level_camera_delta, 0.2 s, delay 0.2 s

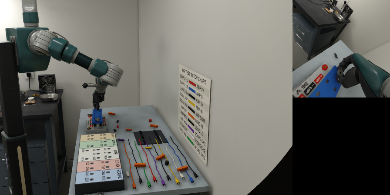R -321 539 1793, 0 100 -1, -39 1 92, 17, tips 15 31 124, 24 62 125, 6 64 125, -10 41 58, -21 40 53. Base. Camera 627, 0 26 97, 100 1 0

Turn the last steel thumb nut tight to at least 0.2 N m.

R500499501500590499485t503519493i498490497m499491497r499501499l500501498 B500500500
